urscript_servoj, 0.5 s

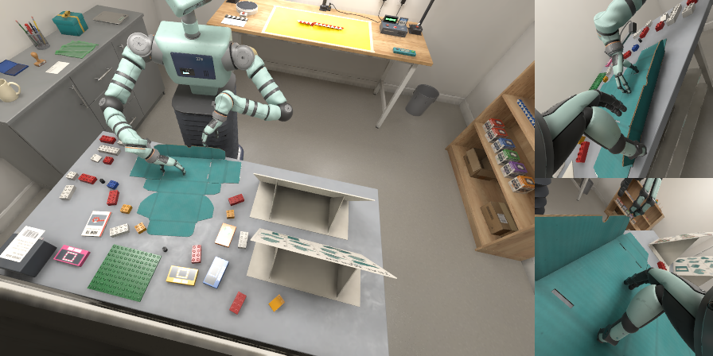R joints 58 34 -47 79 108 -79 -28, 520 -54 813, 1 2 -100, 0 100 2, 81, tips 13 -7 103, 18 89 104, 2 91 105. L joints 40 51 -41 141 65 -98 73, 382 106 892, 7 -2 -100, -82 56 -7, 61, tips 13 -2 105, 18 -75 105, 4 -77 106. Torso joints 219. Base. Camera 1166 348 1741, -57 3 -82, -5 100 7
servoj([1.0161, 0.5932, -0.8199, 1.3800, 1.8828, -1.3705, -0.4863]) # right
rq_move(0) # right
set_thumb([0.013, -0.007, 0.103]) # right
set_index([0.018, 0.089, 0.104]) # right
set_middle([0.002, 0.091, 0.105]) # right
servoj([0.6949, 0.8889, -0.7203, 2.4665, 1.1355, -1.7091, 1.2731]) # left
rq_move(61) # left
set_thumb([0.013, -0.002, 0.105]) # left
set_index([0.018, -0.075, 0.105]) # left
set_middle([0.004, -0.077, 0.106]) # left
set_torso([0.219])
set_base([0.000, 0.000, 0.0000])

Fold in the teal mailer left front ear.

servoj([1.0108, 0.5787, -0.8229, 1.3476, 1.8809, -1.3705, -0.5152]) # right
rq_move(1) # right
set_thumb([0.006, -0.004, 0.103]) # right
set_middle([0.002, 0.090, 0.106]) # right
servoj([0.5762, 1.2288, -0.5529, 2.4210, 1.5723, -1.2455, 0.4250]) # left
rq_move(72) # left
set_thumb([0.013, -0.004, 0.105]) # left
set_index([0.018, -0.074, 0.105]) # left
set_middle([0.004, -0.074, 0.106]) # left
set_base([0.000, 0.000, 0.0004])
